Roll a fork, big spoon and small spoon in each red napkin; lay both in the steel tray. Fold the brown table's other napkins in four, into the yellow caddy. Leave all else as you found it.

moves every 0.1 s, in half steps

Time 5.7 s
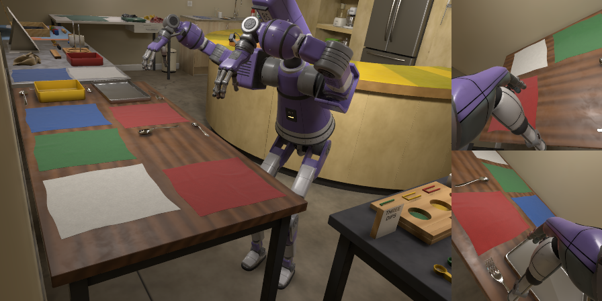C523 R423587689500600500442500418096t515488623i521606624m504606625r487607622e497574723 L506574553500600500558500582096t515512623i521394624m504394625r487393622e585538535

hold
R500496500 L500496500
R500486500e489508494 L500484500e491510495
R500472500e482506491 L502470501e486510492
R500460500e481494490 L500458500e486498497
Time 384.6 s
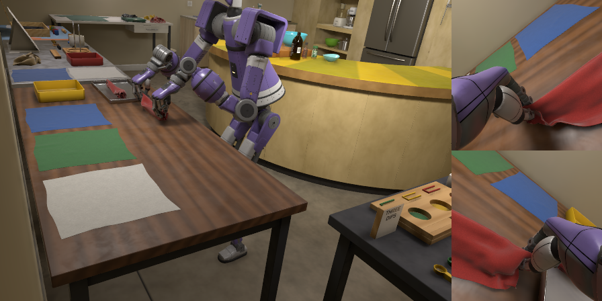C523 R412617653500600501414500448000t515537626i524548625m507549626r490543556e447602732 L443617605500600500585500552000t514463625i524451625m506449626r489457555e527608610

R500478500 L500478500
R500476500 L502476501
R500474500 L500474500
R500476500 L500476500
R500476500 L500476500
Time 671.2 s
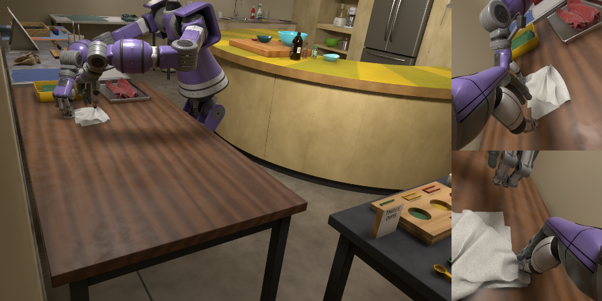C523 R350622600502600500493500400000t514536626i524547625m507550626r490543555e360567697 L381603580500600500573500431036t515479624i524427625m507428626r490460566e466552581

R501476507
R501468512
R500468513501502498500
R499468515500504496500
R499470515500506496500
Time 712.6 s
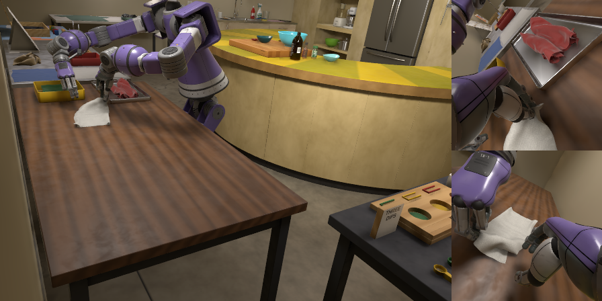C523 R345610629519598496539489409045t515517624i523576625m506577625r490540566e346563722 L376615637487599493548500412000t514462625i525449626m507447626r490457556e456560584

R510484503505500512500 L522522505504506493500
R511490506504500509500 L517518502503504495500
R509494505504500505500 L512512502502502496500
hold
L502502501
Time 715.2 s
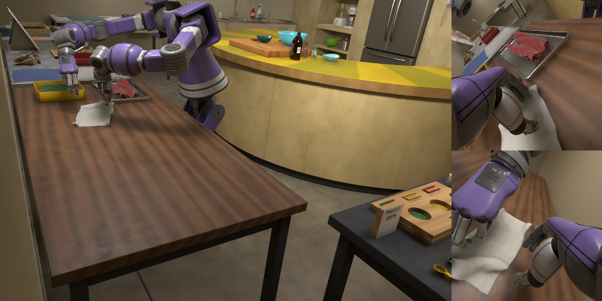C523 R351603621510599502527499404051t515514624i523580625m506580625r490540566e346555715 L382613622497600500525501403043t515482624i524424625m507424625r490460566e458557583

R505498491 L502528479498504499500
R501498494 L500520491498502499500
R499498497
L500504500
hold
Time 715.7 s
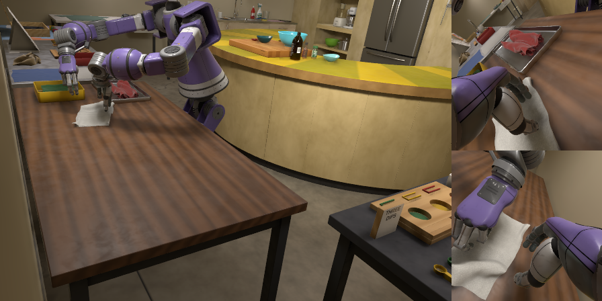C523 R351603619510599502525500403051t515514624i523580625m506580625r490540566e346555714 L383618619497600499523500403043t515482624i524424625m507424625r490460566e458558584

hold
L503508499501500498500
L504518497
L505522496501500498500
L503518495
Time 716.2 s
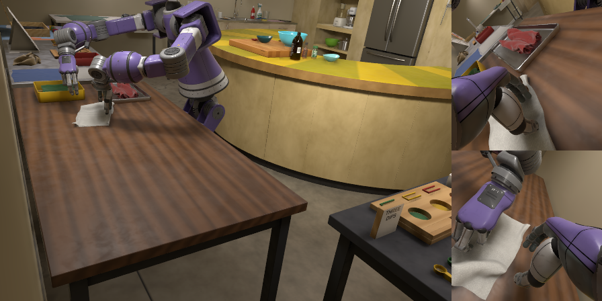C523 R351603619510599502525500403051t515514624i523580625m506580625r490540566e346555714 L384621619498600500523500403043t515482624i524424625m507424625r490460566e458560584

L502510496
hold
hold
hold
L500504500
L500508500
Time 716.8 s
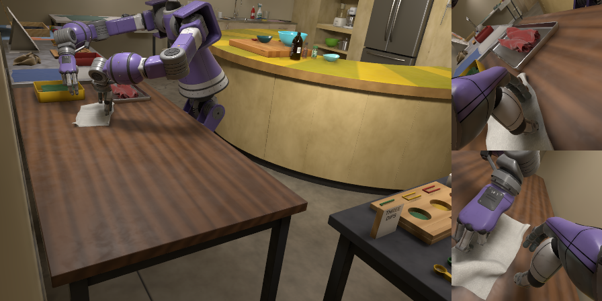C523 R351603619510599502525500403051t515514624i523580625m506580625r490540566e346555714 L384622618498600500523500403043t515482624i524424625m507424625r490460566e458560584

L500508500
L500510500
hold
L500508500499500497500
hold
hold
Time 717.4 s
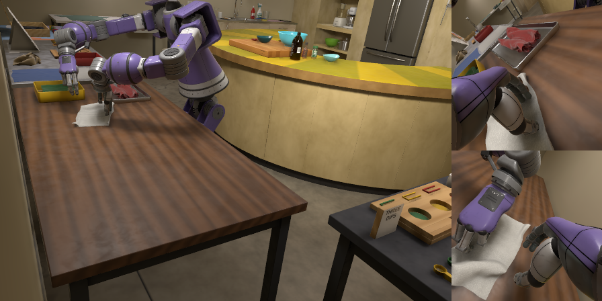C523 R351603619510599502525500403051t515514624i523580625m506580625r490540566e346555714 L384622618499600500523500403043t515483624i524425625m507424625r490460566e457561584

Li500499500
L501508498m499500500
Lt500496500i500502500m499503500
Lt500494500i500504500m500505500
hold
Lt500495500i500505500m500505500
Lt500495500i500504500m500505500
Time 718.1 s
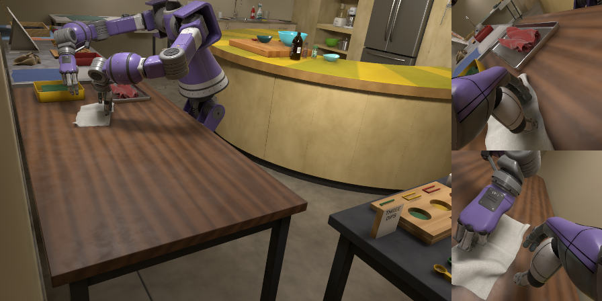C523 R351603619510599502525500403051t515514624i523580625m506580625r490540566e346555714 L384622618499600500523500403035t515479625i524429625m506430625r490460566e457560584

Lt500495500i500504500m500505500
L503506499t500494500i500504500m500505500
Lt500494500i500504500m500505500
L502508501t500494499i500504500m500505500
Lt500493499i500505500m500505500
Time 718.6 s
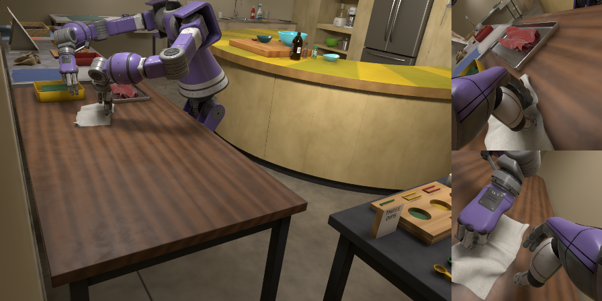C523 R351603619510599502525500403051t515514624i523580625m506580625r490540566e346555714 L384622618499600499523500403022t514473624i524434625m506438625r490460566e457560584

Li500505500m500505500
Li500505500m500505500
L502508496500500500500t501497500i500505500m500505500
Lt501497500i500505500m500505500
Lt500496500i500505500m500505500
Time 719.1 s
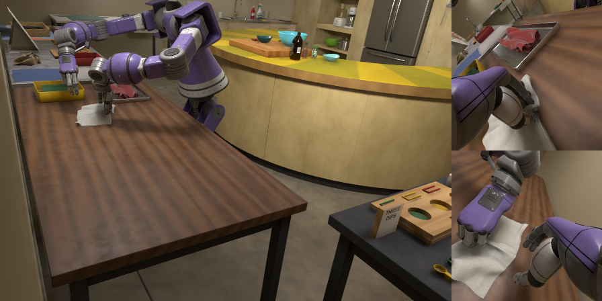C523 R351603619510599502525500403051t515514624i523580625m506580625r490540566e346555714 L384622619498600500523501403009t515468624i524441625m506445625r490460566e457561584

Lt500496500i500505500m500505500
Lt500496500i500505500m500505500
Lt500495500i500505500m500506500
Lt500494500i499506500
Lt500498499i499506499m500502499
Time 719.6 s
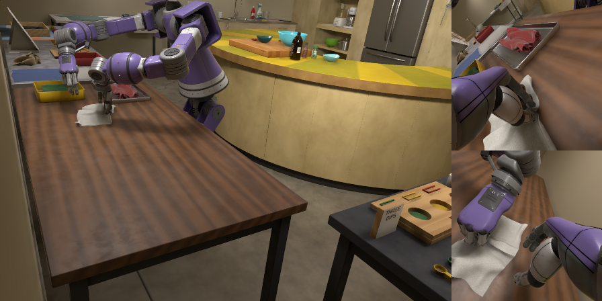C523 R351603619510599502525500403051t515514624i523580625m506580625r490540566e346555714 L383622619498600500523500403003t515466625i524447626m507449627r490460566e457561584

L502508496t500496499i499506499m500503499
Lt501491497m499506497
Lt501486497i498505498m499508497r500500497
Lt502483495i498505498m499509496
Lr500500497
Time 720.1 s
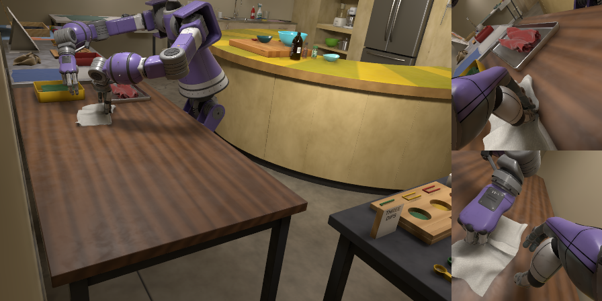C523 R351603619510599502525500403051t515514624i523580625m506580625r490540566e346555714 L384622618498600500523500403000t515466625i523452625m508450626r490460563e457560584

Li499504498r500500497
hold
Lr500500497
Lr500499497
hold
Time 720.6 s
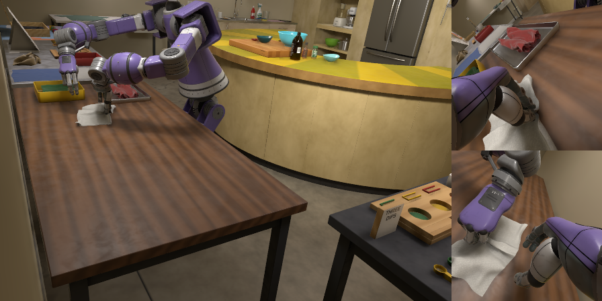C523 R351603619510599502525500403051t515514624i523580625m506580625r490540566e346555714 L384622618498600500523500403000t515466625i523452625m508450626r490459559e457560584

Lr500499498
Lr500499498
hold
Lr500499499
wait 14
L502500501499500502500
L502492501498500504500
L500480500499500506500
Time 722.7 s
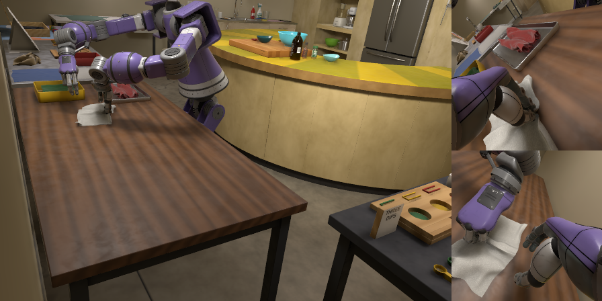C523 R351603619510599502525500403051t515514624i523580625m506580625r490540566e346555714 L384621618497600499523500403000t515466625i523452625m508451626r490457556e458560584

L498470499499500506500
L498468499499500506500
L498470499498500508500
L497476501499500506500
L500484500500500504500
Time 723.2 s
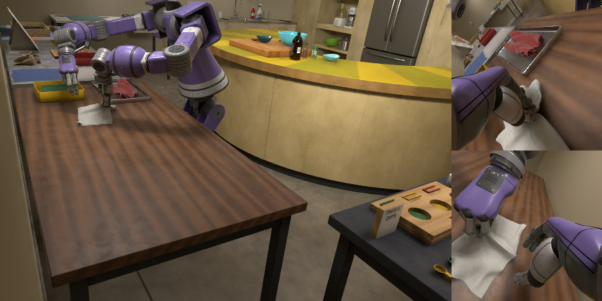C523 R351603619510599502525500403051t515514624i523580625m506580625r490540566e346555714 L383614618491600497523500403000t515466625i523452625m508451626r490457556e461557583

L500492500
hold
hold
hold
hold
R510504494t500502500
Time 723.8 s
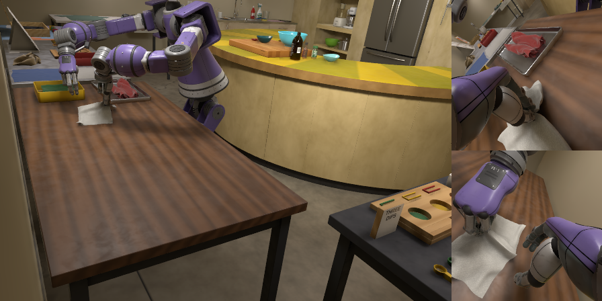C523 R351603619510599502525500403051t515514624i523580625m506580625r490540566e346555714 L383613618490599498523500403000t515466625i523452625m508451626r490457556e462557583

R520508488t501506500i500497500m500498500e501496489
R529514484t500502500i500498500
R531518480t500502500i500499500m500499500
R530522482t500506500i500497500m500497500r500500499
R529526484t500500501i500499500m500499500r500500501
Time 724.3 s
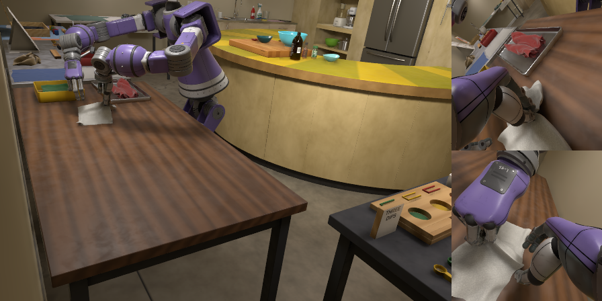C523 R359607615510599502525500403042t515520624i523577625m506578625r490540565e348556710 L383613618490599498523500403000t515466625i523452625m508451626r490457556e462557583

R525528486t500504500i500497500m500497500r500500499
R524530490502502501500t500496500i501500500m500499500r500500501
R521532491
R518536492499500502500i500501500m500501500
R514542494498500504500
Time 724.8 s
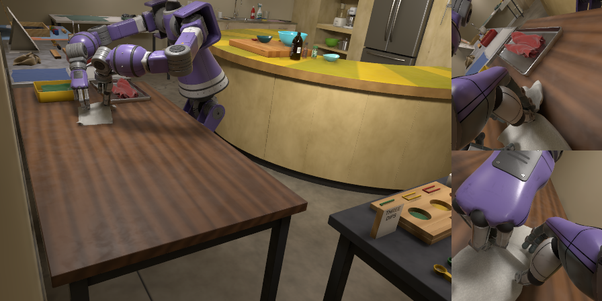C523 R365616612509600503525500403045t515517624i524577625m506577625r490540566e351560707 L383613618490599498523500403000t515466625i523452625m508451626r490457556e462557583

R509540496498500504500
R504530497498500504500
R503520499
R500510500
hold
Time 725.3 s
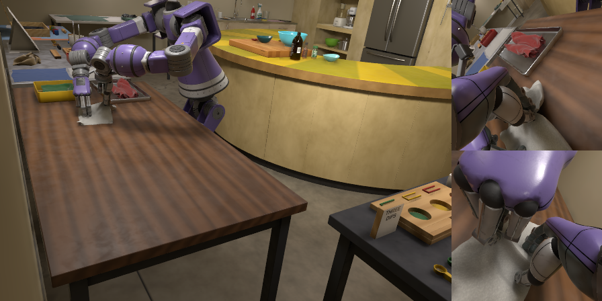C523 R366622611507600502525500403045t515517624i524577625m506577625r490540566e352564707 L383613618490599498523500403000t515466625i523452625m508451626r490457556e462557583

hold
hold
hold
R500504500m500500501
R500506500
hold
R499508502
hold
Rm499501501
hold
hold
R499508502
hold
hold
Rt500501500m500502501
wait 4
Rm500502502
hold
hold
hold
Rm500503501
hold
Rt500499500
hold
Rt500505500i500495500m500496501
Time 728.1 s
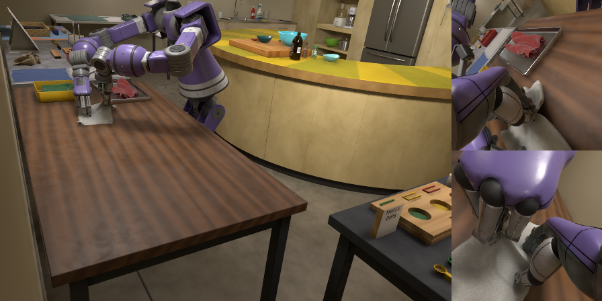C523 R366622611507600501525499403045t515517624i524577625m506576625r490540566e352564707 L383613618490599498523500403000t515466625i523452625m508451626r490457556e462557583

Rt500505500m500495500
Ri500495500m500495500
Rt500504500i500495500m500495500
Ri500495500m500496500
Rt500504500i500495500m500496500
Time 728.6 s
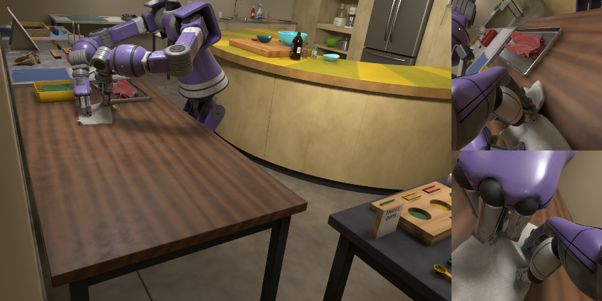C523 R366622611507600501525499403032t515522624i524569625m507570625r490540566e352564707 L383613618490599498523500403000t515466625i523452625m508451626r490457556e462557583

Rt500504500i500495500m500496501
Rt500505500i500495500m500496501
Rt500505500i500495500m500496501
Rt499505500i500494500m500495500
Rt499505500i500494500m500495500
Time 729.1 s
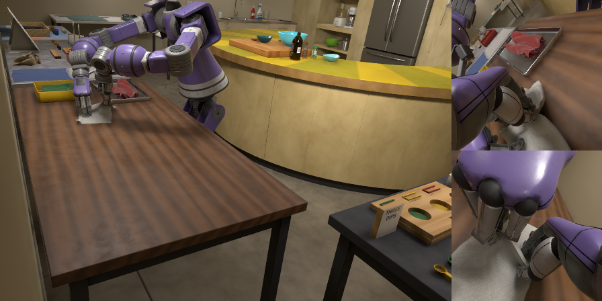C523 R366622611507600501525500403020t516527625i524561626m507563625r490540566e352564707 L383613618490599498523500403000t515466625i523452625m508451626r490457556e462557583

Rt499505500i500494500m500496501
Rt500506500i500494500m500496501
Rt500506499i500494499m500495500
Rt500507499i500493499m500495500
Rt500506499i500494499m500495500
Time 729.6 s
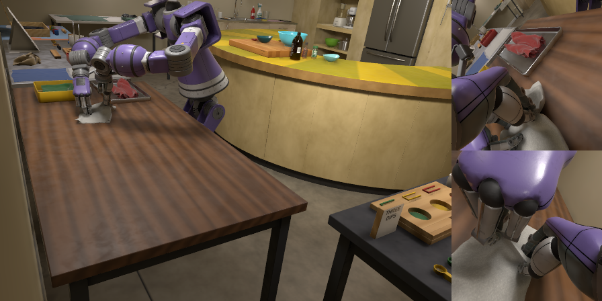C523 R366622611507600501525500403005t515533624i524552625m507555625r490540566e352564707 L383613618490599498523500403000t515466625i523452625m508451626r490457556e462557583

Rm500496500
Rt500505500i499496499m500496500
Rt500502500i499499500m499500500
Rt500507498i498496499m499497499r500500499
Rt500512496i498494498m499495498r500500497
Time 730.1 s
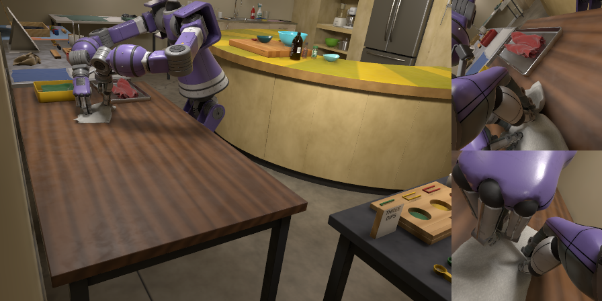C523 R366622611507600501525500403002t515534625i524550626m506553625r490540566e352564707 L383613618490599498523500403000t515466625i523452625m508451626r490457556e462557583

Rt501514495i498493497m500493497
Rt501514496r500500497
Rr500500497
Rr500500497
Rr500500497
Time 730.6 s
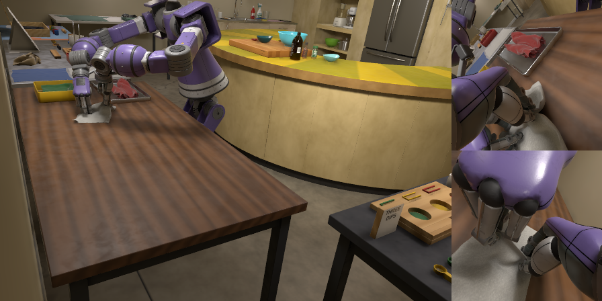C523 R366622611507600501525500403001t516535625i524550625m507552625r490540561e352564707 L383613618490599498523500403000t515466625i523452625m508451626r490457556e462557583

Rr500500497
hold
Rr500501498
Rr500501498
hold
Rr500501499
hold
Rr500502499
hold
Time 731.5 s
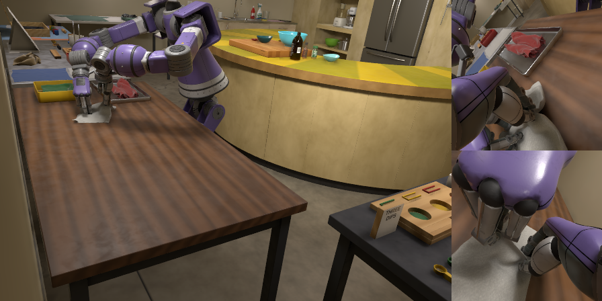C523 R366622611507600501525500403001t516536625i524550625m507552625r490543556e352564707 L383613618490599498523500403000t515466625i523452625m508451626r490457556e462557583

hold
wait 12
R499498502502498501500 L500500500500498500500
R498486504501496503500 L501498498500496500500
R495472504499496502500 L501494498499494502500
R495462504498494504500 L502490501499492502500
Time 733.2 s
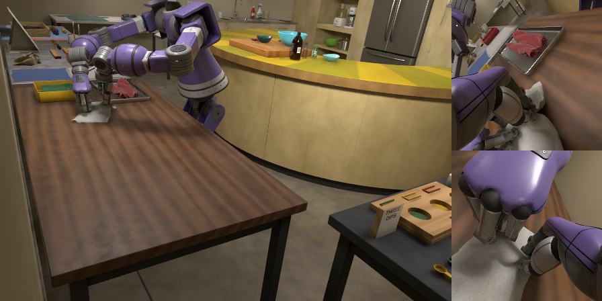C523 R365618612505600502527500404000t516536625i524550626m507552625r490543556e351563707 L383612618489599497526500404000t515466625i523452625m508451626r490457556e463557583

R496458503500494504500m499495498 L502486501499492502500
R497460501501494503500 L500482500499494502500
R496458498 L498474499500496500500
R496462498500496500500 L497468501500496500500
R496460500 L495460502500496500500
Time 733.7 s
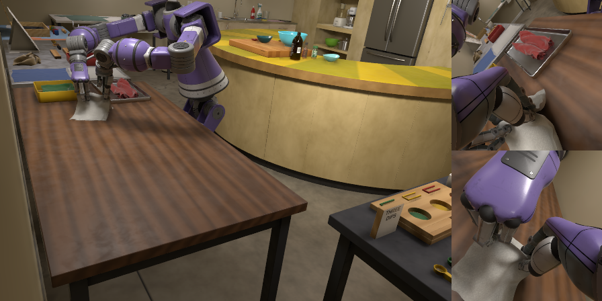C523 R364607612503600502532501405000t516536625i524550625m506552625r490543556e350557707 L383605618489599496531500405000t515466625i523452625m508451626r490457556e464554582

R496460500500496500500 L495456502500496500500
R494460499501496498500e495474497 L493456501e495478497
R494460499501496498500 L492458502500496500500
R491462500500494500500 L488462505500494500500
R487464502500494500500 L486464509500494500500
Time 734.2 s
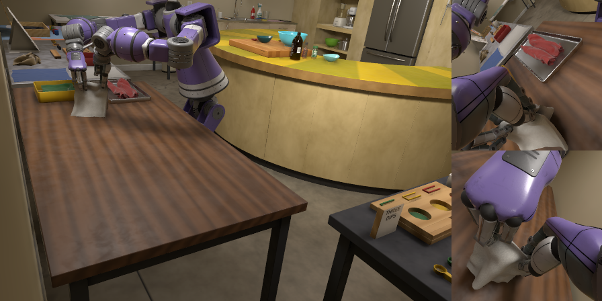C523 R362596612503600502536501407000t516536625i524550625m506552625r490543556e348551707 L380593619489599495536499407000t515466625i523452625m508451626r490457556e463550581

R486464506500494500500 L484464509500494500500
R484464505500494500500 L483464511500494500500
R486472504500494500500 L485472508502494501500
R491484504 L490482506
R495492502
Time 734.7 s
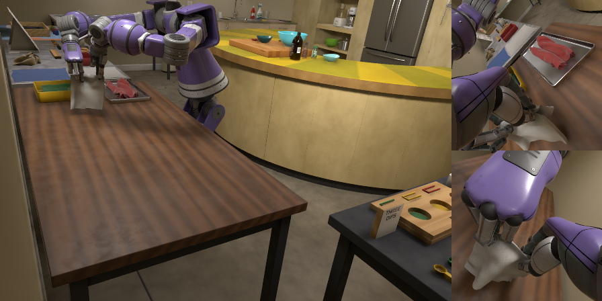C523 R359589613503600502540501408000t516536625i524550625m506552625r490543556e348548707 L377586621488599495539500408000t515466625i523452625m508451626r490457556e459548581

hold
hold
hold
L498500499
hold
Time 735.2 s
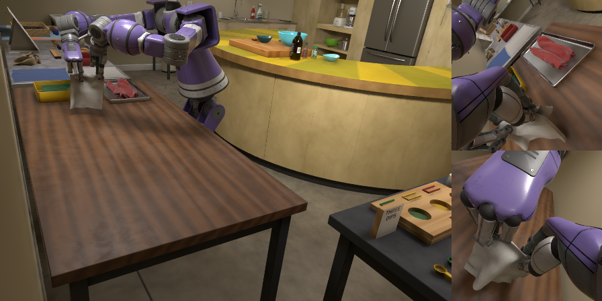C523 R358589613503600502540501408000t516536625i524550625m506552625r490543556e348548707 L376586621488599495539500408000t515466625i523452625m508451626r490457556e459548581

L500500500
hold
hold
hold
hold
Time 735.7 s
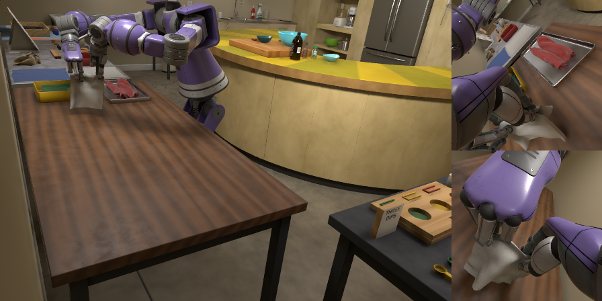C523 R358589613503600502540501408000t516536625i524550625m506552625r490543556e348548707 L377586621488599495539500408000t515466625i523452625m508451626r490457556e459548581

hold
hold
hold
hold
R499498502 L499498502
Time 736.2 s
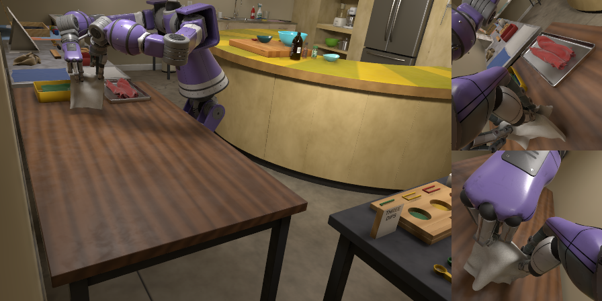C523 R358589613503600502540501408000t516536625i524550625m506552625r490543556e348548707 L377586621488599495539500408000t515466625i523452625m508451626r490457556e459548581

R491486509500498500500 L490488510498498499500
R480472516499496502500 L478476520498496499500
R470462527499496502500 L469464529500496500500
R464458533499496502500 L462460536501496503500
R460460537498494504500 L458464541499494502500e451480510
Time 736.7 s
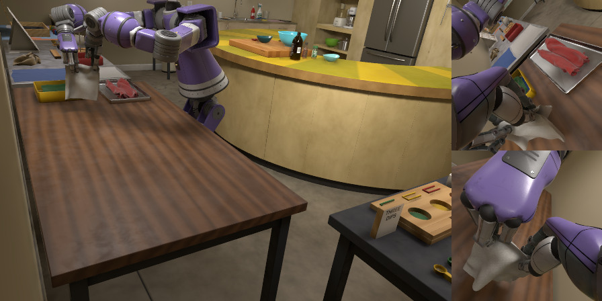C523 R351580620501600501543500410000t516536625i524550625m506552625r490543556e345545711 L369578628488599494542500409000t515466625i523452625m508451626r490457556e451545582

R460470537498494504500 L458472541499494502500e450480512
R459478539499496502500 L456480544499496502500e449486515
R457488543 L456488544
R454488543500498500500 L453490545500498500500
R453494545503496499500e492490532 L454494548502496501500
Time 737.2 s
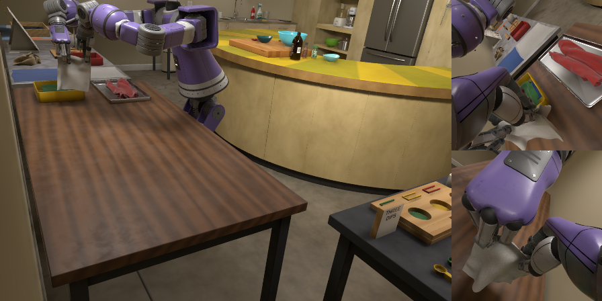C523 R339576631500600500546500411000t516536625i524550625m506552625r490543556e342543720 L357574640488599493546499411000t515466625i523452625m508451626r490457556e436542587

R454494548 L453494550
R453492550500498500500 L453494550499498502500
R453494550500498500500 L452494551499496502500
R453496550500496500500 L453496554e449486536
R452496551 L453496554500498500500
